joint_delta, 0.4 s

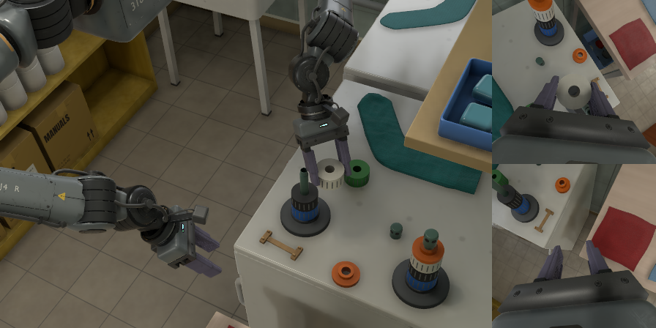R joints 80 88 -128 130 -15 -22 -109, 341 -309 1005, 44 30 -85, 57 -82 0, 46. L joints 51 23 -74 103 -58 -47 -82, 462 -44 1025, 39 -36 -85, -67 -74 0, 57. Torso joints 596. Base. Camera 790 -787 1991, -38 54 -75, 87 49 -9

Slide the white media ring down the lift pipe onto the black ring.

R500499500500501499501500 L477467507588354386727495
